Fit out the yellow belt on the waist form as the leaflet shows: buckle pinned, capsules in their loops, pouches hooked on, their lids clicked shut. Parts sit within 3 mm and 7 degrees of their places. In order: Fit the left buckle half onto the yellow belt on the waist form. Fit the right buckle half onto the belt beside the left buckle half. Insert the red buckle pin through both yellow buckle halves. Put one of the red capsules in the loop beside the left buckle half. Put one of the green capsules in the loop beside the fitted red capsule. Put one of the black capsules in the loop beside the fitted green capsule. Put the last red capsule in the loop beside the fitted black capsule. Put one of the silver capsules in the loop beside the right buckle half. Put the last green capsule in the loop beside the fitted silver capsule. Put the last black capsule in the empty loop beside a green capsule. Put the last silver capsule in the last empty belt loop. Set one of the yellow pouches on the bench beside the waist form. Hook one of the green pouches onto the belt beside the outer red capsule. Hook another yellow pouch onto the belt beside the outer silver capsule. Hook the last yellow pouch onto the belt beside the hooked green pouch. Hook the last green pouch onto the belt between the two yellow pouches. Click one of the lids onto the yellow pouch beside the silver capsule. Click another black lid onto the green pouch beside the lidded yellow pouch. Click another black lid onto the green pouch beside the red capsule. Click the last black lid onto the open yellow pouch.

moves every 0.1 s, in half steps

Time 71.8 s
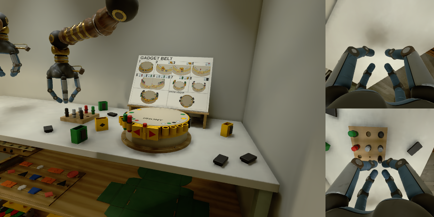C514 R376548461500600500414500448024t500478679i522500679m500522679r478500678e462452407 L275522499500600500597500477049t500535679i534500678m500465679r465500679e309487406

hold
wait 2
R503498497
R505498497
hold
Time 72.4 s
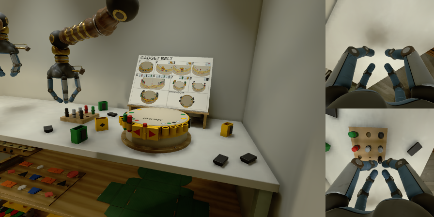C514 R377548461500600500414500448024t500478679i522500679m500522679r478500678e462452407 L275522499500600500597500477049t500535679i534500678m500465679r465500679e309487406

hold
hold
R501504496
R501512496
R501520496
